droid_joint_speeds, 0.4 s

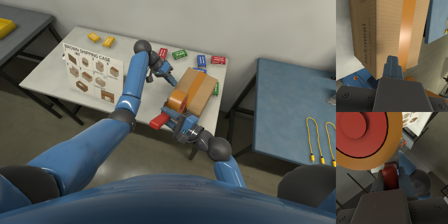R joints -23 -30 146 41 -43 90, 363 14 1151, 63 76 -14, -54 30 -79, 26. L joints -11 38 70 41 -107 -9, 598 -31 1039, -17 -61 -77, -49 -63 61, 0. Torso joints 747. Base. Head 0 61. Camera 96 -1 1654, 48 0 -88, 0 -100 0

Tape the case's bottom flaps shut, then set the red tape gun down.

[-0.01, -0.01, 0.00, -0.01, 0.01, 0.01, 1.00, 0.00, 0.01, -0.02, 0.00, 0.01, -0.01, 1.00, 0.000, 0.000, 0.000, 0.000, 0.00, 0.00]
